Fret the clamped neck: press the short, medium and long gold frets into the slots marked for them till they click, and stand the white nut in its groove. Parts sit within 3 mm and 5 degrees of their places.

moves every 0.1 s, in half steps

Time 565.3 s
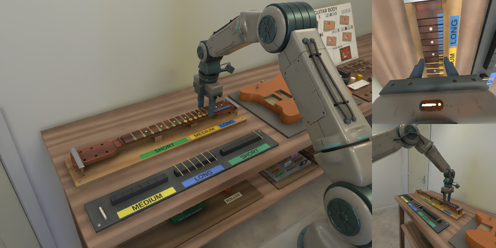C536 R522653475500600500554500416050e552551405

R500522500
R500510500
R500496500
R500494500
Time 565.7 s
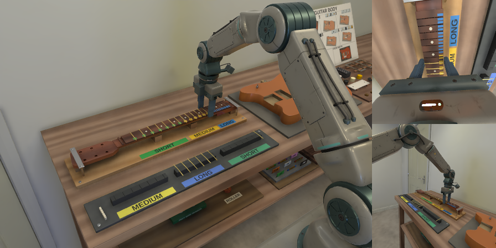C536 R522654475500600500554500416050e552551405

hold
hold
R500494500500500500515
hold
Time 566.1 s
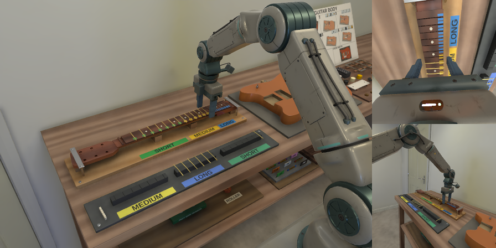C536 R522653475500600500554500416065e552551405

hold
R500500500
R500494500
R500482500
R513474493
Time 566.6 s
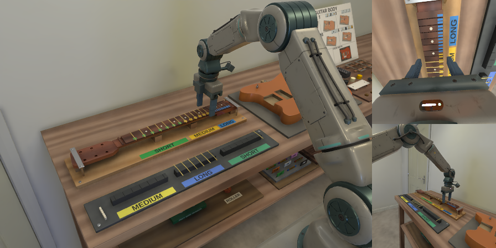C536 R521651475500600500554500416065e553550404

R534472480
R560476466e527454468
R578484457
R589494451
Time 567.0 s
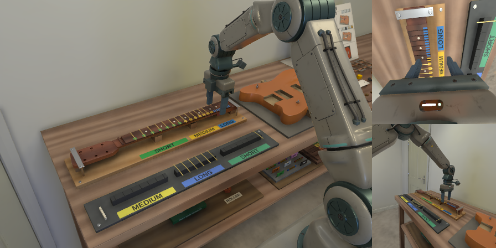C536 R532647469500600500554500416065e558541399

R594500450
R594506450
R591514449
R588522452
